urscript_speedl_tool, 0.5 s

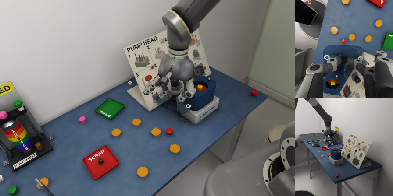R 63 521 570, -4 100 2, -84 -4 53, 13, tips 0 -18 175, 30 103 174, 0 18 177, -30 98 176. Base. Camera 703, -5 68 74, 100 7 0

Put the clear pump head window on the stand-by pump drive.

speedl(in_tool([-0.151, -0.045, -0.054, -0.02, 0.06, -1.27]), a=5)
rq_move(254)
set_thumb([0.000, 0.000, 0.000])
set_index([0.000, 0.000, 0.000])
set_middle([0.000, 0.000, 0.000])
set_ring([0.000, 0.000, 0.000])
set_base([0.000, 0.000, 0.000])
